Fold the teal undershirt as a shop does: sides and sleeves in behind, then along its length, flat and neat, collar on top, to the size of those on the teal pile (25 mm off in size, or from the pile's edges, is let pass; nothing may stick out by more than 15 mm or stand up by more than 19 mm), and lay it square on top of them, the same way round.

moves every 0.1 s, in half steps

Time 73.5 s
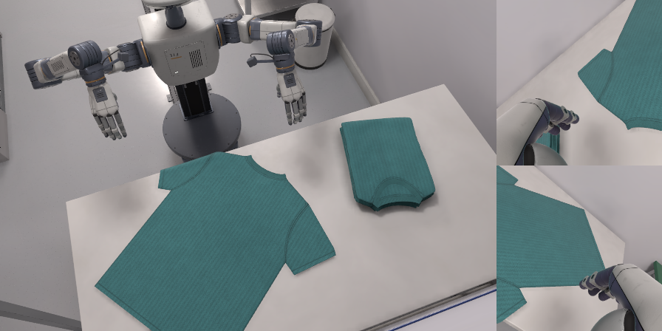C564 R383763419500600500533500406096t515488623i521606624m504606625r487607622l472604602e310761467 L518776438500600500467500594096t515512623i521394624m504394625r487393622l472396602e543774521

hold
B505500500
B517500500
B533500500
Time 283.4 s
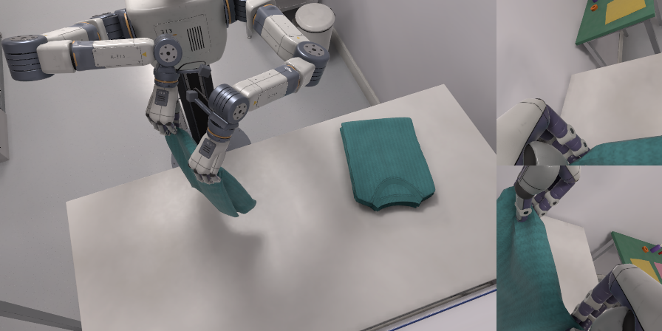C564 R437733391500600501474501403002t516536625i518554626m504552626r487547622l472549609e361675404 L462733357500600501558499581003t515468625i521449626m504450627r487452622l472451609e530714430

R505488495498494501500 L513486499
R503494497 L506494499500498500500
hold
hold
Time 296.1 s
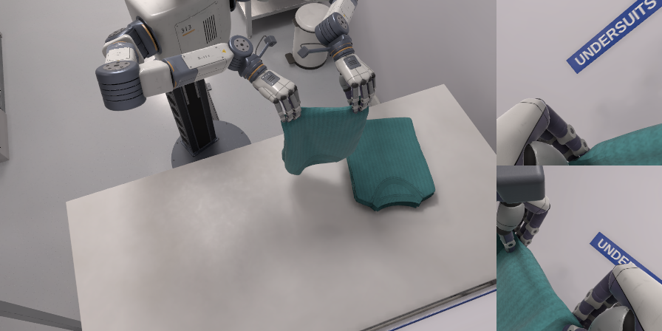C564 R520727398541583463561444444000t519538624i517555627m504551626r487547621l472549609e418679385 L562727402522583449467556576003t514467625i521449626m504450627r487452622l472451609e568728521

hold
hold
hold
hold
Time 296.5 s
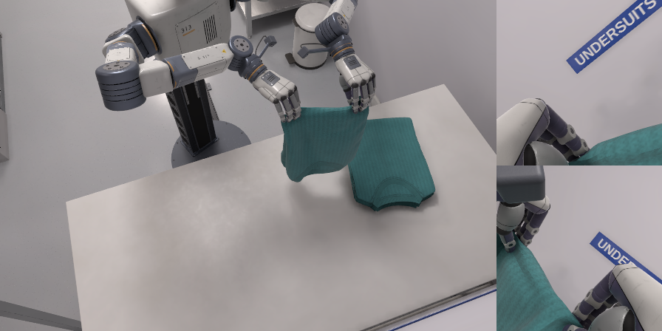C564 R520727398541583463561444444000t519538624i517555627m504551626r487547621l472549609e418679385 L562727402522583449467556576003t514467625i521449626m504450627r487452622l472451609e568728521

hold
hold
hold
hold
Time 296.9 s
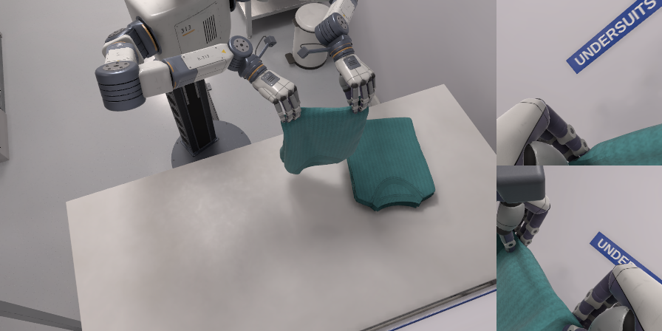C564 R520727398541583463561444444000t519538624i517555627m504551626r487547622l472549609e418679385 L562727402523583449467556576003t514467625i521449626m504450627r487452622l472451609e568728521

hold
hold
hold
hold
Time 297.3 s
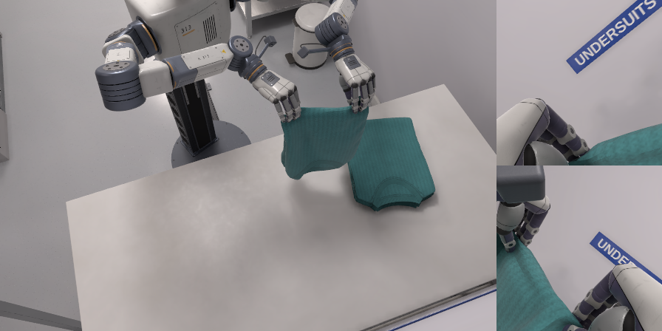C564 R520727398541583463561444444000t519538624i517555627m504551626r487547621l472549609e418679385 L562727402523583449467556576003t514467625i521449626m504450627r487452622l472451609e568728521

hold
hold
hold
hold
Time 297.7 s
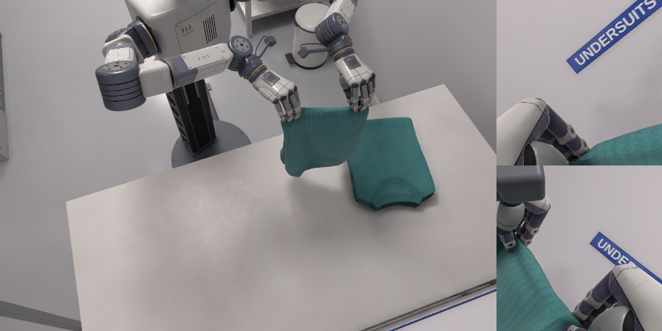C564 R520727398541583463561444444000t519538624i517555627m504551626r487547621l472549609e418679385 L562727402523583449467556576003t514467625i521449626m504450627r487452622l472451609e568728521

hold
hold
hold
hold
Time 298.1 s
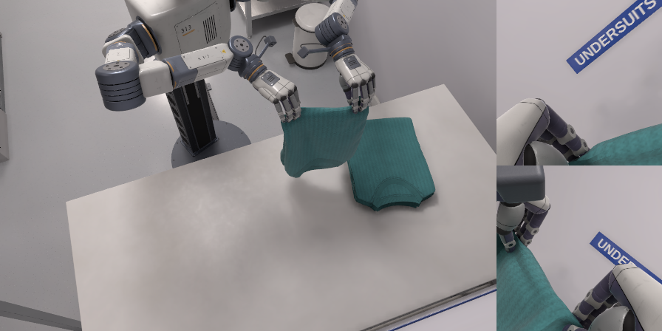C564 R520727398541583463561444444000t519538624i517555627m504551626r487547621l472549609e418679385 L562727402523583449467556576003t514467625i521449626m504450627r487452622l472451609e568728521

hold
hold
hold
hold
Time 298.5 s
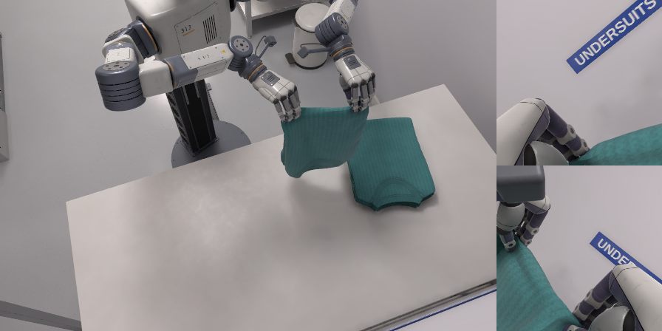C564 R520727398541583463561444444000t519538624i517555627m504551626r487547621l472549609e418679385 L562727402523583449467556576003t514467625i521449626m504450627r487452622l472451609e568728521

hold
hold
hold
R506500501499498498500 L508500502498498500500
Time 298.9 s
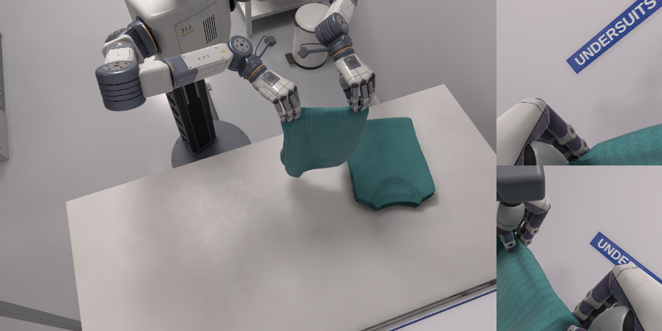C564 R520727398541583463561444444000t519538624i517555627m504551626r487547621l472549609e418679385 L562727402523583448467556576003t514467625i521449626m504450627r487452622l472451609e568728521

R516500502497498497500 L516502502496498499500
R530502503495498497500 L530502503496496499500
R542502504497496497500 L544502504496496499500
R556502505497496497500 L560502506494496499500
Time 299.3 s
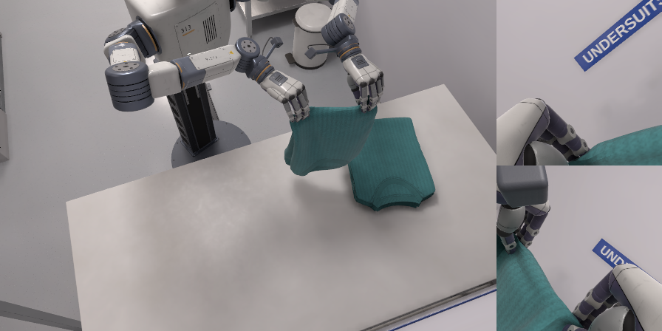C564 R526728399544581461561442446000t519538624i517555627m504551626r487547621l472549609e423681386 L568727402524581447466558574003t514467625i521449626m504450627r487452622l472451609e568729523

R568500506497496495500e553508519 L570502506495496497500
R581500507497496495500e560510523 L579502506497496497500
R586500508497496495500e564514525 L586502508496496499500
R590500509497496495500e567520528 L591500507494496499500
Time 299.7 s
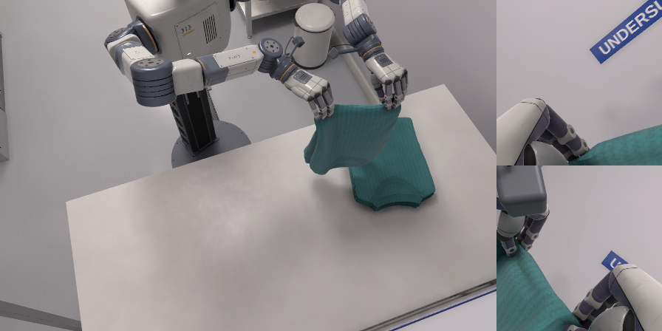C564 R543728400547579461561439449000t519538624i517555627m504551626r487547621l472549609e435683391 L585728404527579445465561571003t514467625i521449626m504450627r487452622l472451609e568729527

R593502508497496495500e566522532 L595500508495496497500
R595500506497496495500e567524537 L595500508497496497500
R595500508497496495500e565532536 L595502508497496497500
R592498510495494495500e563556527 L591500507495496497500
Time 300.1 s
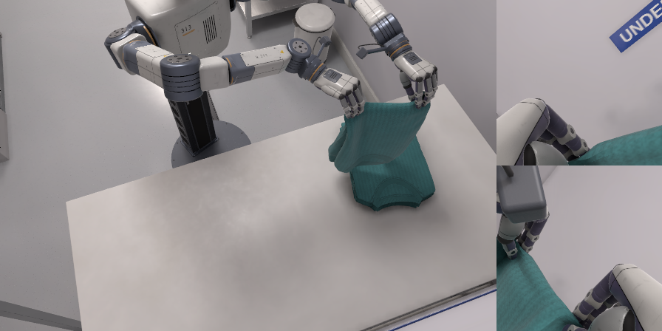C564 R566728402550577460561436453000t519539624i517555627m504551626r487547621l472549609e450689398 L608728406530577443464564568003t514467625i521449626m504450627r487452622l472451609e568728528

R588500509495494495500e561580521 L589502507495496497500
R581502505497496495500e558578526 L583500505494494499500
R574502501497496495500e550572530 L575500503495494497500
R563500496497496493500e540560530 L562500498497496497500
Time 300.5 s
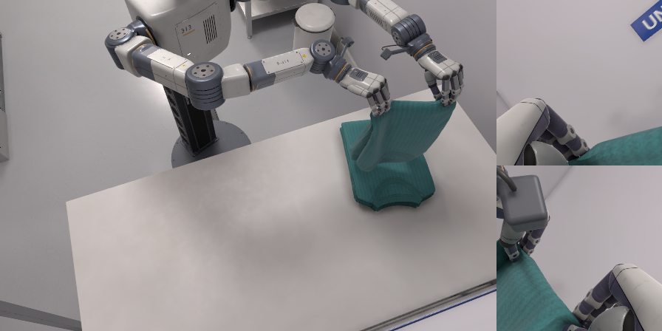C564 R583728403553575461561434456000t519539624i517556627m504551626r487547621l472549609e462704404 L625728406533574442463567565003t514467625i521449626m504450627r487451622l472451609e568727524

R553500486497496493500e534550529 L553500486497496497500
R544498455496496493500e522540520 L542500454495496497500
R535500422495496495500 L535500422495494497500
R524502397497496495500 L526500399497494497500
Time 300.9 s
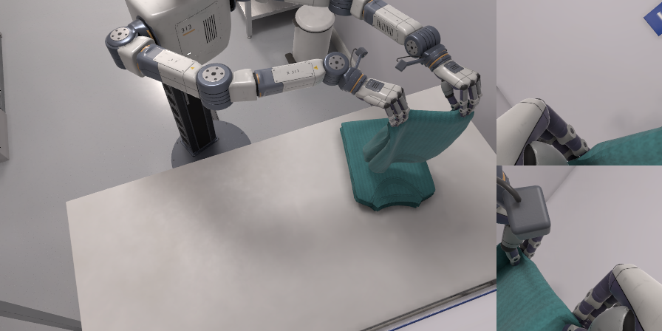C564 R592728395556572460560431459000t519539624i517556627m504551626r487547621l472549609e467713409 L634728398535572440462569561003t514467625i521449626m504450627r487451622l472451609e566726510

R515502393499496494500 L517500395497496495500
R507500409497496493500 L511498412495496495500
R503498435497496495500 L505500435495494497500
R500496467 L503502468
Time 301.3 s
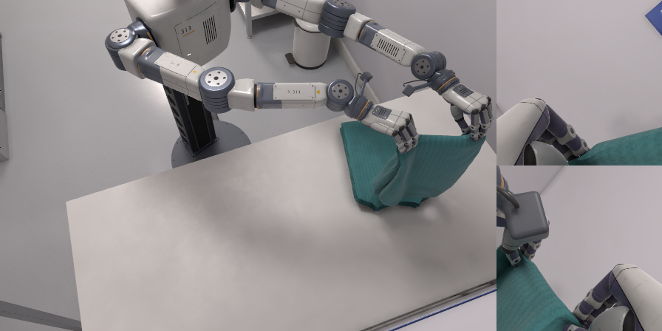C564 R594729375559570461559429461000t519539624i517556627m504551626r487547621l472549609e468716411 L636728379538570439462572558003t514467625i521449626m504450628r487451622l472451609e556723484

R500496492499498498500
R500496500
hold
hold
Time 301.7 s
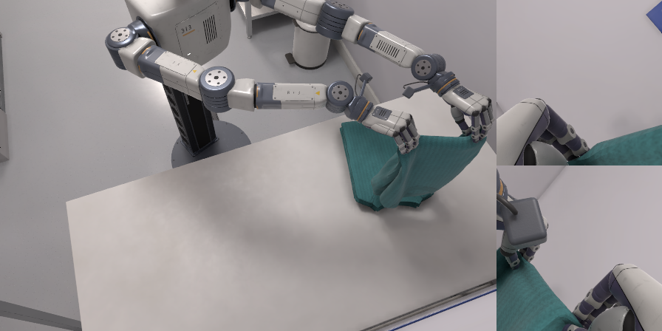C564 R594729374560570461559428462000t519539624i517556627m504551626r487547621l472549609e468717411 L637729378539569439462572558003t514467625i521449626m504450628r487451622l472451609e554723481

hold
R497498497 L499498498
L499498498
R499498498
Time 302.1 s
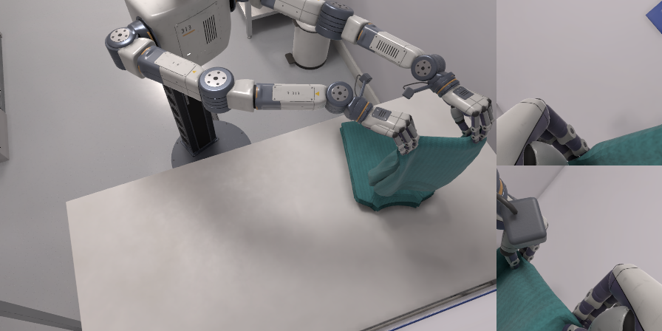C564 R594728374560570461558428462000t519539624i517556627m504551626r487547621l472549609e468717410 L637728377539569439462572558003t514467625i521449626m504450628r487451622l472451609e554722480

hold
hold
hold
hold
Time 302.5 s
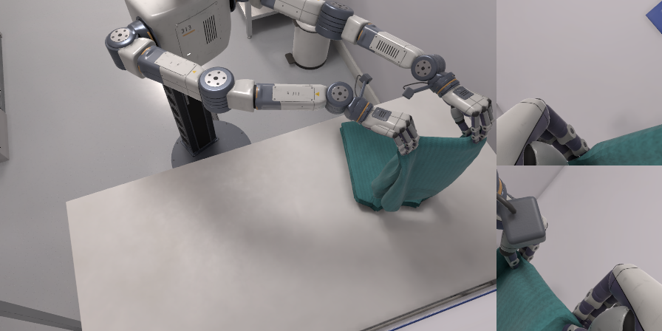C564 R594728374560570461558428462000t519539624i517556627m504551626r487547621l472549609e468716410 L637728377539569439462572558003t514467625i521449626m504450628r487451622l472451609e554722480

hold
hold
hold
hold
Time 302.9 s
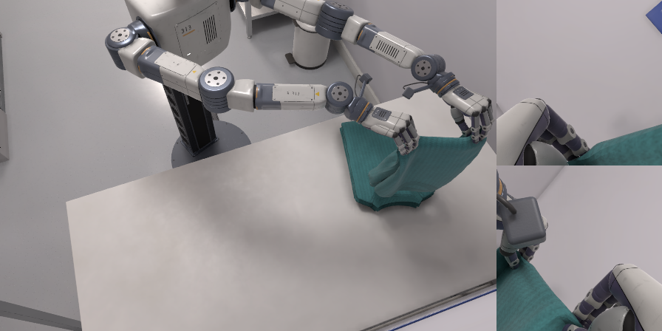C564 R594728374560570461558428462000t519539624i517556627m504551626r487547621l472549609e468716410 L636728377539569439462572558003t514467625i521449626m504450628r487451622l472451609e554722480

hold
hold
hold
hold
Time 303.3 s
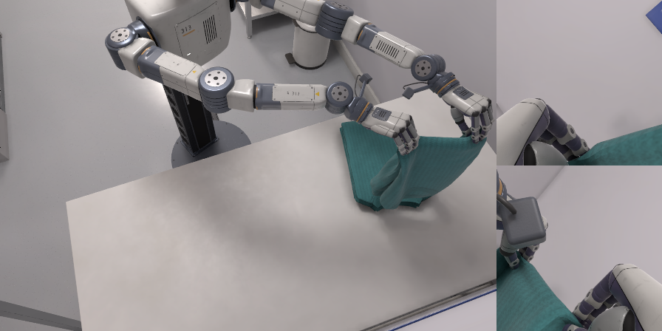C564 R594728374560570461558428462000t519539624i517556627m504551626r487547621l472549609e468717410 L636729377539569439462572558003t514467625i521449626m504450628r487451622l472451609e554722480

hold
hold
hold
hold
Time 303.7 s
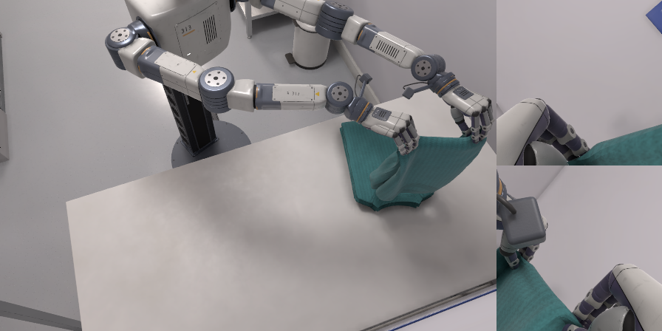C564 R594728374560570461558428462000t519539624i517556627m504551626r487547621l472549609e468717410 L637729377539569439462572558003t514467625i521449626m504450628r487451622l472451609e554722480

hold
hold
hold
hold
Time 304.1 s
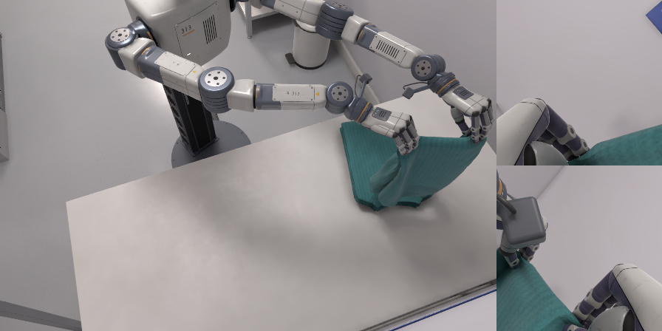C564 R594728374560570461558428462000t519539624i517556627m504551626r487547621l472549609e468717410 L637729377539569439462572558003t514467625i521449626m504450628r487451622l472451609e554722480

hold
hold
hold
hold
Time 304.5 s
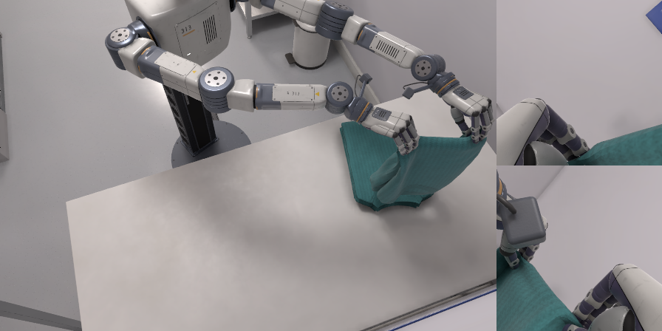C564 R594728374560570461558428462000t519539624i517556627m504551626r487547621l472549609e468717410 L637729377539569439462572558003t514467625i521449626m504450628r487451622l472451609e554722480

hold
hold
hold
hold
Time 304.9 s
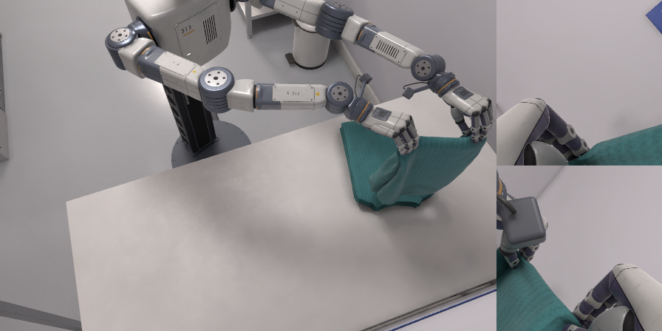C564 R594728374560570461558428462000t519539624i517556627m504551626r487547621l472549609e468717410 L637729377539569439462572558003t514467625i521449626m504450628r487451622l472451609e554722480

hold
hold
hold
hold
hold
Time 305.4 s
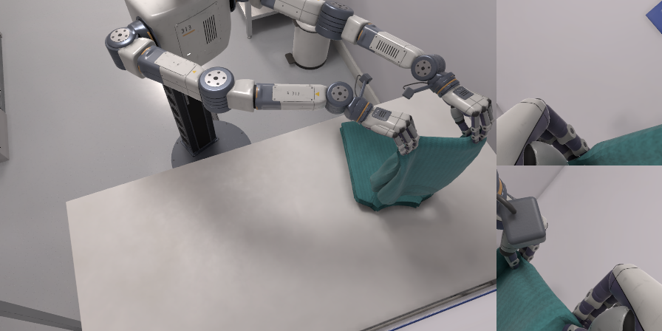C564 R594728374560570461558428462000t519539624i517556627m504551626r487547621l472549609e468717410 L637729377539569439462572558003t514467625i521449626m504450628r487451622l472451609e554722480

hold
hold
hold
hold
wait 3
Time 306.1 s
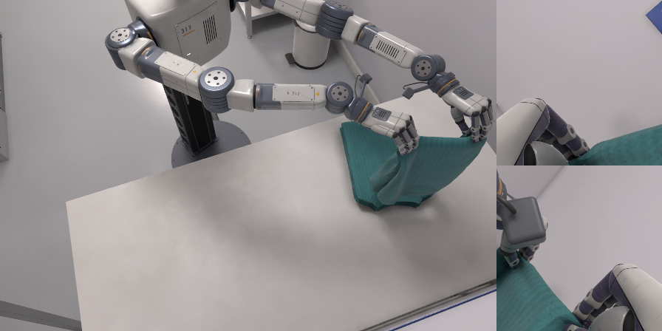C564 R594728374560570461558428462000t519539624i517556627m504551626r487547621l472549609e468717410 L637729377539569439462572558003t514467625i521449626m504450628r487451622l472451609e554722480

R498500526 L500496527
R496500552 L496498550e557512598
R496498567 L496504567500502500500e553504607
R496498567 L495502567500502500500
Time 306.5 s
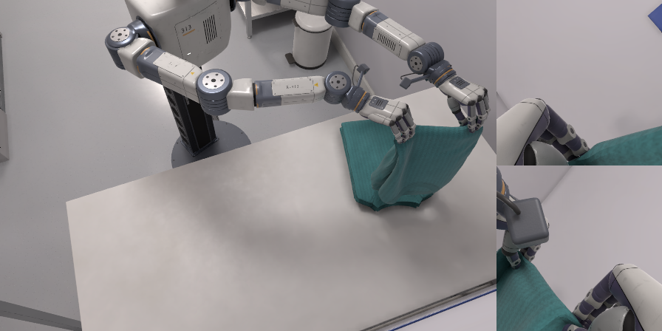C564 R594728384560569461558428462000t519539624i517556627m504551626r487547621l472549609e467716408 L636728387539569439463572558003t514467625i521449626m504450628r487451622l472451609e562724495

R494500560e499494498 L493502562
R493500556e500490502 L491502557502502500500
R492500585e503492507 L492502586
R491500642e515490524 L491500644500504500500
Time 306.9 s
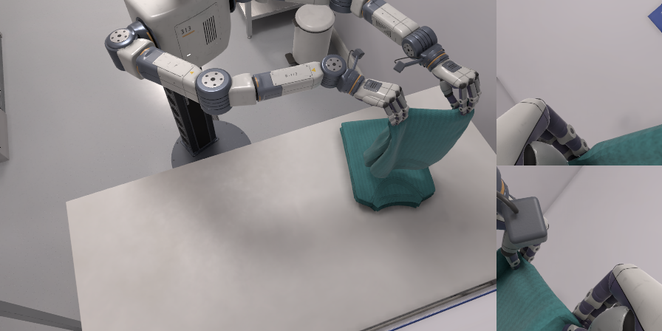C564 R592729400561569461558428462000t519539624i517556627m504551626r487547621l472549609e467715408 L634729403539570440463572559003t514467625i521449626m504450627r487451622l472451609e567726514

R489498666e526490539 L491498668
R492498611 L492500613500504502500
R497498512 L497500514
R504508396 L503508400502500500500
